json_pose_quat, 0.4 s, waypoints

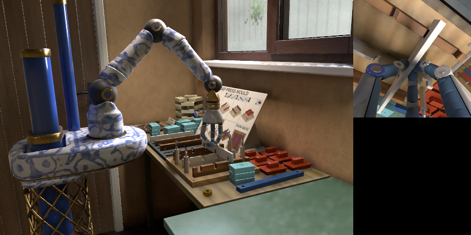R 486 -98 73, -5 -3 -100, 100 3 -5, 3, tips 0 -14 146, 6 5 144, -5 4 146. Base. Camera -78 -1224 468, 33 92 -21, 94 -35 -4
{"arm": {"position": [0.486, -0.098, 0.073], "rotation": [0.007, -0.697, -0.716, 0.031], "gripper": 0.003, "thumb": [0.000, -0.014, 0.146], "index": [0.006, 0.005, 0.144], "middle": [-0.005, 0.004, 0.146]}, "base": [0.000, 0.000, 0.000]}

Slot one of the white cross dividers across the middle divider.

{"arm": {"position": [0.486, -0.098, 0.052], "rotation": [0.006, -0.697, -0.716, 0.030], "gripper": 0.009, "thumb": [0.000, 0.004, 0.136], "index": [-0.014, -0.008, 0.130], "middle": [0.016, -0.010, 0.129]}}
